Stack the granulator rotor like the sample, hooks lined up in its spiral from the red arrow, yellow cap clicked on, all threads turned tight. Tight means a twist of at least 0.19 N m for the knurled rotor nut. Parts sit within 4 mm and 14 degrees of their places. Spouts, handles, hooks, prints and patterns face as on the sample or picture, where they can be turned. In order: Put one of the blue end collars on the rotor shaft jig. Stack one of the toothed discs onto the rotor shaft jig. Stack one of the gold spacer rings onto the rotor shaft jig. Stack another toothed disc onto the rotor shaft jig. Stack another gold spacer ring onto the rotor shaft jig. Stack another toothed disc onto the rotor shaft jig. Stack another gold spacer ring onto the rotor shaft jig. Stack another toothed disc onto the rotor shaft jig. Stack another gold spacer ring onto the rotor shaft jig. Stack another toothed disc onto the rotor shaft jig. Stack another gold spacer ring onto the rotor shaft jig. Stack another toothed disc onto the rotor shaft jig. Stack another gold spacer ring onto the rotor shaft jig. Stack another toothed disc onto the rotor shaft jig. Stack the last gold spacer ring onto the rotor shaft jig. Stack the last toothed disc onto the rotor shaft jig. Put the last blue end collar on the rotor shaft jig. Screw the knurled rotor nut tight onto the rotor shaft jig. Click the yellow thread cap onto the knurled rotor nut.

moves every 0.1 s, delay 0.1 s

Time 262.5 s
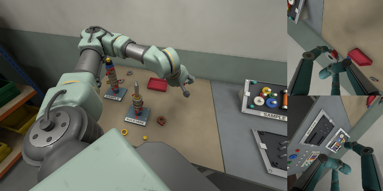C547 R641556250502570571502429570050t500528602i531517647m469518647e617539146 L543586360553572545446570453046t500472602i529487651m471486651e448543363 E546547

L458475496500523500500
L458476495501523500500
L457478494501523499500
L456479493501523499500
L455481491501523499500
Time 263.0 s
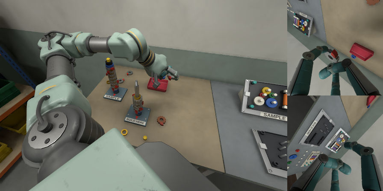C547 R641556250502570571502429570050t500528602i531517647m469518647e617539146 L524576357566571525434570475046t500472602i529487651m471486651e417545351 E546547

L455482490501523499500
L455485489500523499500
L455486488500523499500
L455488486500524500500
L455489485501524500500e476513473
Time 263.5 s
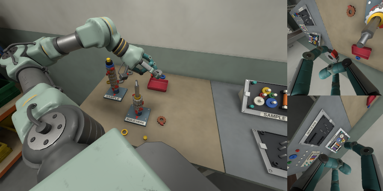C547 R641556250502570571502429570050t500528602i531517647m469518647e617539147 L505570352571570501430571499046t500472602i529487651m471486651e398550335 E546547

L457491485500523499500
L461494486500520499500
L470498489500516500500
L480500492500511500500
hold
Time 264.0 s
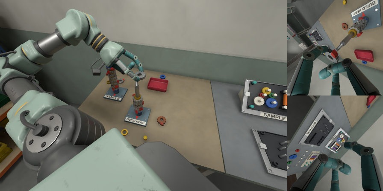C547 R641556250502570571502429570050t500528602i531517647m469518647e618539147 L490568346570569481433572518046t500472602i529487651m471486651e391554327 E546547

L496500498
hold
hold
hold
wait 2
L500499498
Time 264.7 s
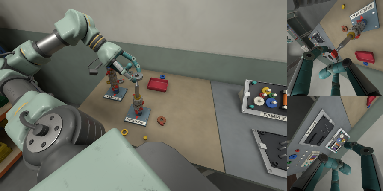C547 R641556251502570571502429570050t500528602i531517647m469518647e617539147 L489568346569569480433572519046t500472602i529487651m471486651e391554327 E546547

L501499498
hold
hold
hold
hold
L497500499501500502500
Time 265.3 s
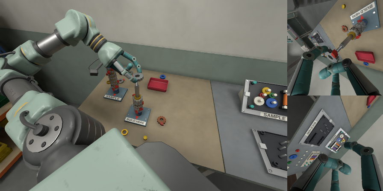C547 R641556250502570571502429570050t500528602i531517647m469518647e617539147 L489568346569569480433572519046t500472602i529487651m471486651e391554327 E546547

L496503500502500503500
L496510500502500504500
L497517499
L498523499
L499526499
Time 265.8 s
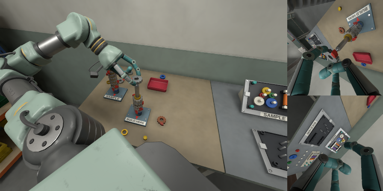C547 R641556250502570571502429570050t500528602i531517647m469518647e617539147 L488574346566572481431569520046t500472602i529487651m471486651e390554326 E546547

L499531499501500500500e497509494
L499535499
L499536499
L499534500
L499526499
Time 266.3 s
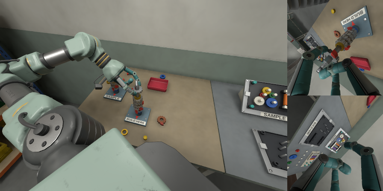C547 R641556250502570571502429570050t500528602i531517647m469518647e617539147 L488589346566572481431569521046t500472602i529487651m471487651e388557322 E546547

L499518499
hold
hold
hold
L500499499
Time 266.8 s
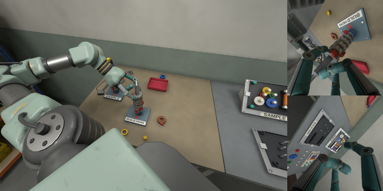C547 R641556251502570571502429570050t500528602i531517647m469518647e617539147 L488594346566572481431569521046t500472602i529487651m471487651e388557322 E546547

hold
hold
Li508495500m492495500
Li510494500m490494500
Li511494500m489494500
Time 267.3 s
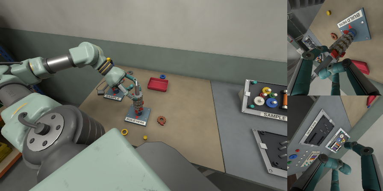C547 R641556251502570571502429570050t500528602i531517647m469518647e617539147 L488594346566573482431569521054t500472602i534483651m466483651e388557322 E546547

Li506495499m494495499
Li502497498m497496498
Li501497498m499497498
Li500499498m500498498
Li499500498m501499498
Li498500498m502500498
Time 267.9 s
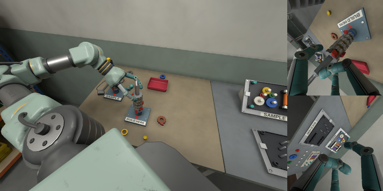C547 R641556251502570571502429570050t500528602i531517647m469518647e617539147 L488594346566573481431569521062t500472602i538479647m461478648e388557322 E546547

Lm502501498
hold
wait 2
L495495501
L491489502
L484479504
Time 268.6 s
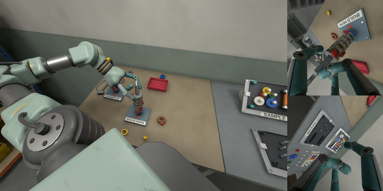C547 R641556251502570571502429570050t500528602i531517647m469518647e617539147 L487593346566573482431569521061t500472602i537478647m463479647e388557321 E546547

L483470504e497500495
L499463501
L521459499
L540460501499500500500
L548462507499500499500
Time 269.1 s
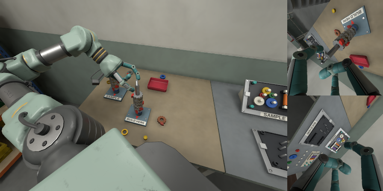C547 R641556251502570571502429570050t500528602i531517647m469518647e618539147 L490578348566573482430569521061t500472602i537478647m463479647e391554327 E546547

L549465515
L548467521
L545468526
L544470528500500499500
L541472528
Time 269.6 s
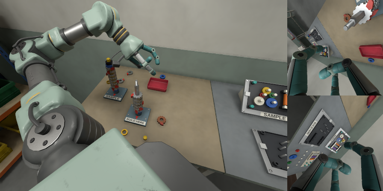C547 R641556250502570571502429570050t500528602i531517647m469518647e617539147 L511564357567572481431569520061t500472602i537478647m463479647e409546346 E546547

L537475526500500498500e539484525
L528481520e529486517
L518486513500499499500
L509492505
hold
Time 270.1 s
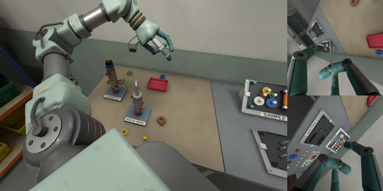C547 R641556250502570571502429570050t500528602i531517647m469518647e617539146 L523556365568571480432570520061t500472602i537478647m463479647e421541354 E546547

hold
hold
hold
hold
B497505500
B492513500
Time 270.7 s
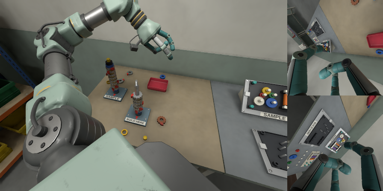C547 R641556250502570571502429570050t500528602i531517647m469518647e616539147 L523556365568571481432570519061t500472602i537478647m463479647e421541354 E546547

B487523500
B481532500
B476541501
B472548501
B469553500
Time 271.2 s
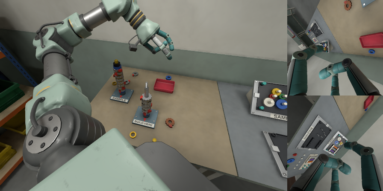C547 R640556250502570571502429570050t500528602i531517647m469518647e613539148 L522556366568571481432570519061t500472602i537478647m463479647e417541355 E546547

B467557500
B466559500
L499499500 B465560501
B465559501
B466557501
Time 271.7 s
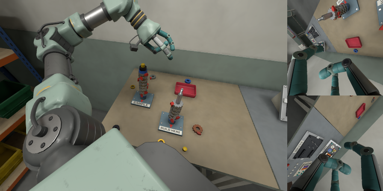C547 R641556250502570571502429570050t500528602i531517647m469518647e613539147 L523556365568571481432570519061t500472602i537478647m463479647e418541355 E546547

B469553500
B473548500
B477541500
B481533500
B486524500
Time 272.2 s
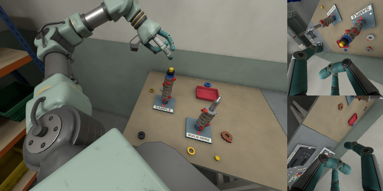C547 R642556250502571571502429571050t500528602i531517647m469518647e617539147 L524556366568571481432571519061t500472602i537478647m463479647e422541354 E546547

B491514500
hold
hold
hold
hold
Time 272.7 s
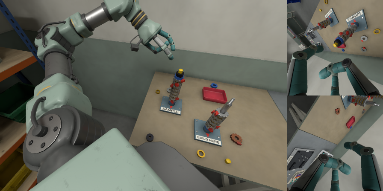C547 R642556250502570571502429570050t500528602i531517647m469518647e617539147 L524556365568571481432570520061t500472602i537478647m463479647e422541354 E546547

hold
hold
hold
hold
hold
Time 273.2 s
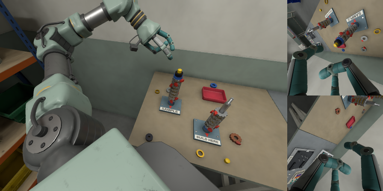C547 R641556250502570571502429570050t500528602i531517647m469518647e617539146 L523556365568571481432571519061t500472602i537478647m463479647e422541354 E546547

E496500
E476499
E445498
E411497
E388496
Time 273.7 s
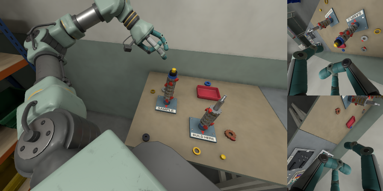C546 R638556267493570571493429570050t500528602i531517647m469518647e627539161 L506556367570571489430571511061t500472602i537478647m463479647e407541343 E539546

E382496
E397496
E428497
hold
hold
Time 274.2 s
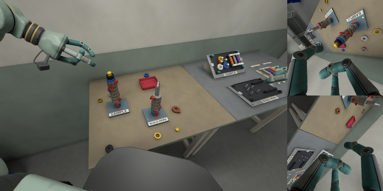C545 R602557331459570558459429557050t500528602i531517647m469518647e645540234 L438557352566571525434571474061t500472602i537478647m463479647e364541282 E509545

hold
hold
hold
hold
L498505500500499500500
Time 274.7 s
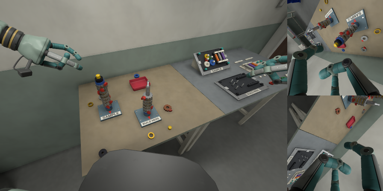C545 R598557335457570557457429556050t500528602i531517647m469518647e645540239 L434557350565571528435571472061t500472602i537478647m463479647e363541277 E507545

L495513502500498500500
L491528505500497499500
L488541508501496499500
L485552511501494499500
L483558512501493499500
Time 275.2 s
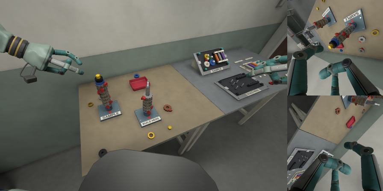C545 R598557335457570557457429556050t500528602i531517647m469518647e645540239 L431568352564570530437571470061t500472602i537478647m463479647e361545274 E507545

L482561513501493499500
L482562513501493499500
L482561513501493499500
L483561513501493499500
L482561513501493499500
